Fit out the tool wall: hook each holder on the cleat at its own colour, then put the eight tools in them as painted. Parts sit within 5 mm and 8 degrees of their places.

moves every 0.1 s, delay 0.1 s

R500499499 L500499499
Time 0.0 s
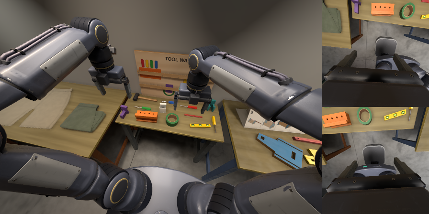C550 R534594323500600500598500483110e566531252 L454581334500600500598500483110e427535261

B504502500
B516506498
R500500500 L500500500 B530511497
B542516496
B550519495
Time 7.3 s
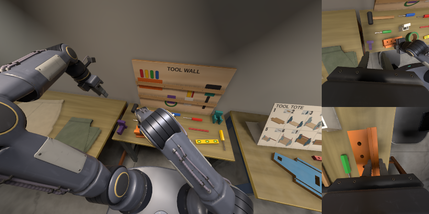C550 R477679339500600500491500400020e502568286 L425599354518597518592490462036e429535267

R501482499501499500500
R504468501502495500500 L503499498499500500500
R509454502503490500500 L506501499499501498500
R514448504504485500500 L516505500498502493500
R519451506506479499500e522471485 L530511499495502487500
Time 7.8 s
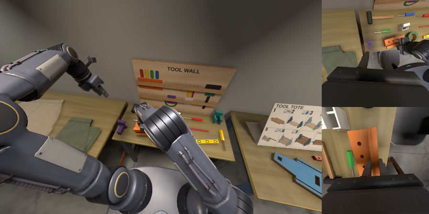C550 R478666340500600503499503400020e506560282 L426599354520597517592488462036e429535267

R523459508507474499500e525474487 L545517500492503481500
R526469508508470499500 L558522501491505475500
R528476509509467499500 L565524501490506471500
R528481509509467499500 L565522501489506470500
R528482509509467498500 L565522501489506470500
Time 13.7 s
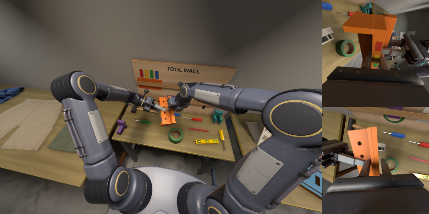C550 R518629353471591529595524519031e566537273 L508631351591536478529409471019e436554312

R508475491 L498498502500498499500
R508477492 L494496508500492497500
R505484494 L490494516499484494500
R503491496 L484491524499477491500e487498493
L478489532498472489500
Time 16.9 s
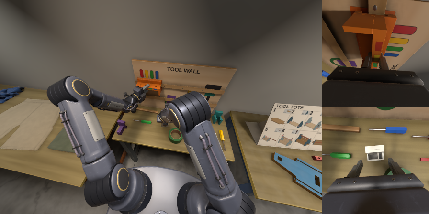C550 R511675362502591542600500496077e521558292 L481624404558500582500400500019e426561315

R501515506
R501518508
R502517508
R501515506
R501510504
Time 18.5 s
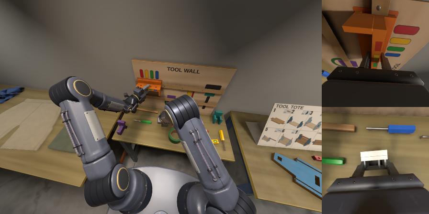C550 R511687367502591542600500496057e519568300 L481625404558500582500400500030e427561316

R501496499500500500490 L499499496
R503489500 L496499492
R507482501501501500500 L493499487
R518475505501502500500 L488498479
R531472508500503500500 L484499471500500501500
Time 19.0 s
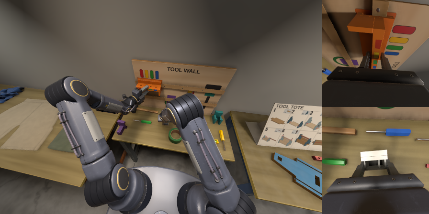C550 R512683368502591542600500496057e521565299 L479625401558500582500400500030e425560314

R544470512500504500500 L481502464499502504500
R552471515500504500500 L479507462498504508500
R558471518500505500500 L477514463497507515500
R558472518500505500500 L476520468495511522500
R552476517500505500500 L474525472494513526500
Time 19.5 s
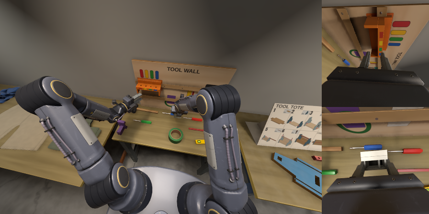C550 R539666376505591542599500487057e542555299 L467630382562513577517401503030e421553303

R546479518500504500500 L471528474494514529500
R531487518501503500500 L471528476493514530500
R520493518 L470528475493514531500
R509499514 L470528475493514530500
R505500511 L468528475493515531500
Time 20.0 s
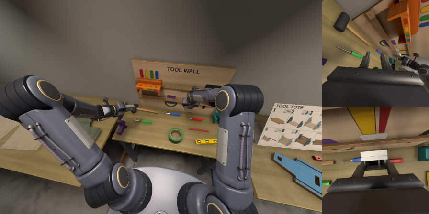C550 R556659385508590542598500482057e557555300 L453643370562552559562422504030e422546294

R502500507 L468527475493515531500
R501500503 L468526475493514530500
L467526475493514529500
R500499500 L467525476493514529500
L471525479493512527500
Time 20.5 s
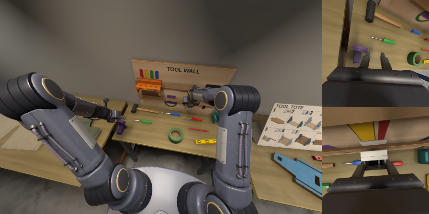C550 R558659389508590542598500482057e558558302 L434658357535586536594467489030e427543292

L476523483494510523500
L484520489496507515500
L492516495498504508500
L497511498
L501505499
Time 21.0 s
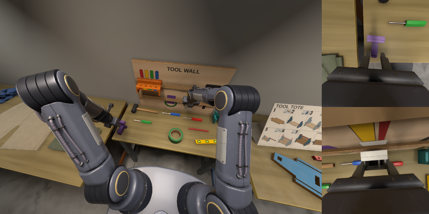C550 R558659389508590542598500482057e558558302 L423670350507597525597499475030e432545299

hold
hold
hold
R501499501499500500500 L500501500500500500517
R502499504 L500503500
R503500508 L501507501
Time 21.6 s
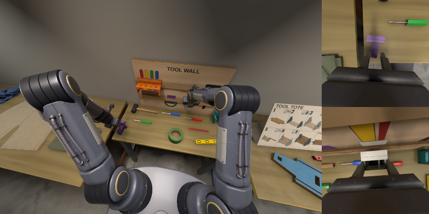C550 R558659389508590542598500482057e559558303 L423672350507597525597499475030e432546301

R503500510 L502511502
R503503509 L502514503
R502505506 L501516504
R501506503 L501516504501500501500
R500507500 L501517504
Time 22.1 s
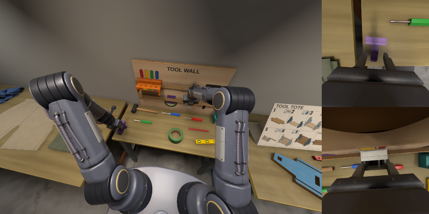C550 R559660394508591541598500482057e559562306 L423679352507597525597499475047e430551306

R501505499 L502519504
R501503499 L502521504
L501519504
L501516504
L501510502
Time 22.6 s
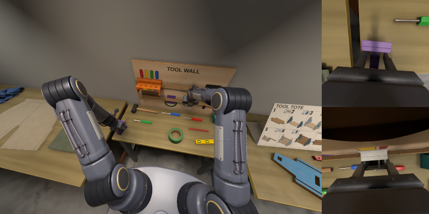C550 R559663395508591541598500482057e559563307 L424690355506597525597500475047e425559313

L501504501
L501501499
hold
hold
hold
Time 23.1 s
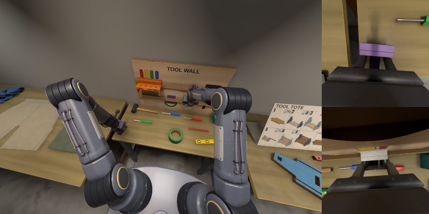C550 R559663395508591541598500482057e559563307 L424693356506597525597500475047e424562315

R501499499500500501511
hold
hold
hold
hold
hold
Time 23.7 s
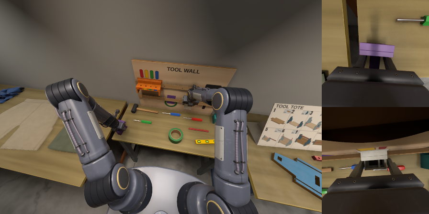C550 R559663395507591541598500482068e560563307 L424693356506597525597500475047e424562315

hold
R500498498
R500495497
R500490495
R499483490
R498477485
R493478481499500500500
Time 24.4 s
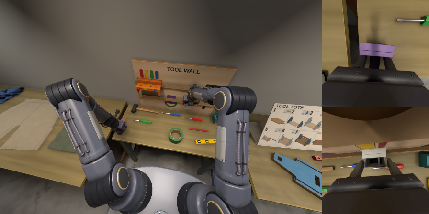C550 R558659392507591541598500482068e560560304 L424693355506597525597500475047e424562315

R487486477
R478502480498499500500
R468520488497499500500
R463534501496499501500
R463540513496499501500
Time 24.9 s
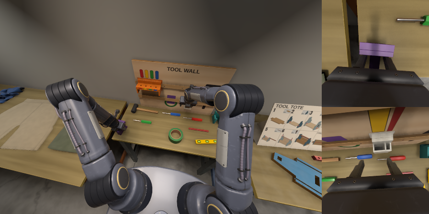C550 R549657384507592538599500483068e554555300 L424693356506597525597500475047e424562315

R470538520497500501500
R479532521498500501500
R489526518
R496520512
R500513506
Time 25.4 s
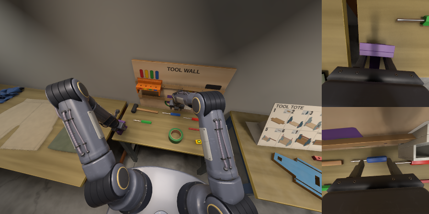C550 R534676393505594533599500483068e545573312 L424693356506597525597500475047e424562315

R501506502
R501502501500500500500
hold
hold
hold
